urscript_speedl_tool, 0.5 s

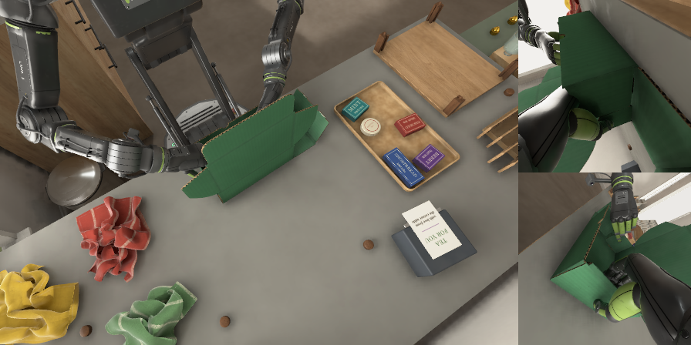R -182 692 301, 30 94 -18, 83 -16 54, 25, tips 15 28 124, 21 68 125, 4 68 124, -12 68 122, -28 67 109. L 23 687 405, 52 42 -74, 82 0 57, 0, tips 15 -41 124, 16 -53 125, 7 -45 62, -10 -43 56, -22 -42 51. Base. Camera 741, -6 92 39, 100 6 0

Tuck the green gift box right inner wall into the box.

speedl(in_tool([0.001, -0.004, 0.010, 0.05, -0.68, 0.02]), a=5) # right
rq_move(239) # right
set_thumb([0.002, 0.015, -0.004]) # right
set_index([-0.001, -0.011, -0.002]) # right
set_middle([0.000, -0.005, -0.001]) # right
set_ring([0.000, -0.005, 0.001]) # right
set_little([0.000, -0.003, 0.000]) # right
speedl(in_tool([0.000, 0.000, -0.002, 0.00, 0.00, 0.00]), a=5) # left
rq_move(255) # left
set_thumb([0.000, 0.000, 0.000]) # left
set_index([0.000, 0.000, 0.000]) # left
set_middle([0.000, 0.000, 0.000]) # left
set_ring([0.000, 0.000, 0.000]) # left
set_little([0.000, 0.000, 0.000]) # left
set_base([0.000, 0.000, 0.000])
